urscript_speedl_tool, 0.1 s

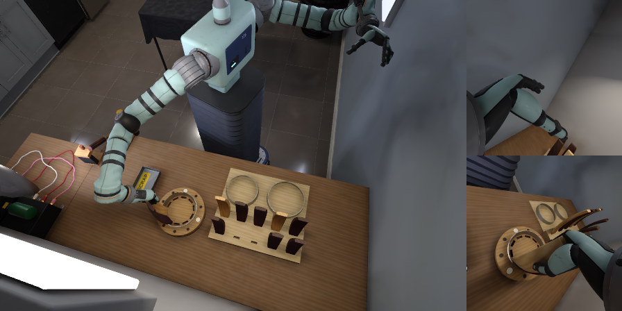R -374 907 301, -16 99 -2, 97 16 16, 8, tips 13 27 105, 17 48 105, 4 48 105. L 362 512 596, -59 22 -78, -77 15 62, 81, tips 13 10 103, 18 -89 104, 3 -89 105. Base. Camera 1115, -5 88 48, 100 5 0

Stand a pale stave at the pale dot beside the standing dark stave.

speedl(in_tool([0.003, 0.004, 0.035, 0.00, 0.00, 0.00]), a=5) # right
rq_move(255) # right
set_thumb([0.000, 0.000, 0.000]) # right
set_index([0.000, 0.000, 0.000]) # right
set_middle([0.000, 0.000, 0.000]) # right
speedl(in_tool([0.000, 0.000, 0.000, 0.00, 0.00, 0.00]), a=5) # left
rq_move(0) # left
set_thumb([0.000, 0.000, 0.000]) # left
set_index([0.000, 0.000, 0.000]) # left
set_middle([0.000, 0.000, 0.000]) # left
set_base([0.000, 0.000, 0.00])
